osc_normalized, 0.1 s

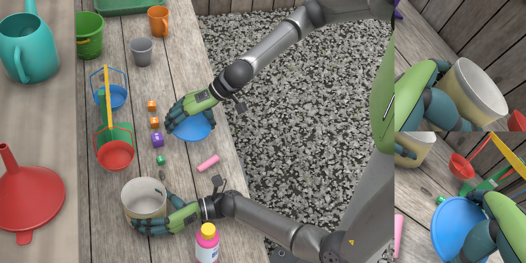R 552 -118 89, 16 3 -99, 91 39 16, 96, tips 15 -17 120, 22 115 118, 4 115 120, -12 114 118, -28 107 100. L 629 135 50, 94 -32 -14, -33 -94 -5, 96, tips 20 10 123, 23 -109 123, 5 -105 125, -12 -104 122, -28 -100 105. Camera 418 798 1129, 8 -66 -75, -99 -14 1

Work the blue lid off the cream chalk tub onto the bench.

[-0.019, -0.073, -0.056, -0.016, 0.045, -0.074, -1.00, 0.000, 0.000, 0.000, 0.000, 0.000, 0.000, 0.000, 0.000, 0.000, 0.000, 0.000, 0.000, 0.000, 0.000, 0.000, 0.000, 0.000, 0.000, 0.000, 0.000, 0.000, -0.82, 0.000, 0.000, 0.000, 0.000, 0.000, 0.000, 0.000, 0.000, 0.000, 0.000, 0.000, 0.000, 0.000, 0.000, 0.000]
